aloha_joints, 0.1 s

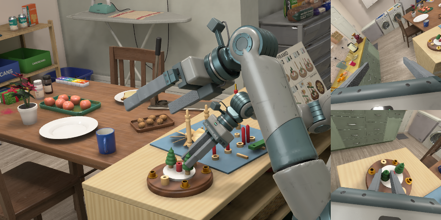R joints 38 20 -50 109 -153 68 14, 671 28 88, 60 48 -64, 68 -72 10, 30. L joints -9 74 64 129 -98 91 0, 458 554 492, 86 1 -52, -21 -91 -36, 128. Torso joints 747. Base. Camera -105 1473 876, 47 -81 -35, -88 -47 -9
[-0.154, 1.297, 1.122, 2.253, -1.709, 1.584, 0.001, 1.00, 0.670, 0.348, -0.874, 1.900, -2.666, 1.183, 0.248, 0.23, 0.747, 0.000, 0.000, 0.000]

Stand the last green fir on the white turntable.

[-0.156, 1.303, 1.115, 2.248, -1.711, 1.576, 0.002, 1.00, 0.662, 0.344, -0.883, 1.867, -2.665, 1.171, 0.240, 0.15, 0.746, 0.000, 0.000, 0.000]
